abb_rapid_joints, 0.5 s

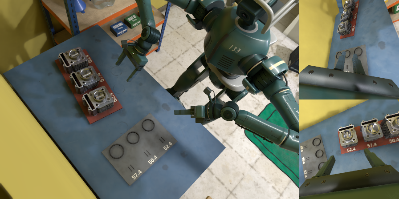R joints 107 42 -101 112 -111 73 74, 529 -142 1006, 57 2 -82, 3 -100 -1, 90. L joints 116 74 -118 139 -117 32 -24, 420 146 1003, 58 -58 -57, -70 0 -71, 22. Torso joints 349. Base. Camera 834 380 1866, -34 -35 -87, -85 51 13
T_ROB_R: MoveAbsJ [107.5,41.6,-100.9,112.3,-110.7,73.5,73.5], vmax, fine, tool0;
T_ROB_R: g_MoveTo 90.5;
T_ROB_L: MoveAbsJ [115.8,73.9,-118.3,139.0,-117.0,32.4,-24.5], vmax, fine, tool0;
T_ROB_L: g_MoveTo 22.5;
Set_torso [348.7];
Set_base [0.0,0.0,0.0];

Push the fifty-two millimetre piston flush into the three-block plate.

Stop;
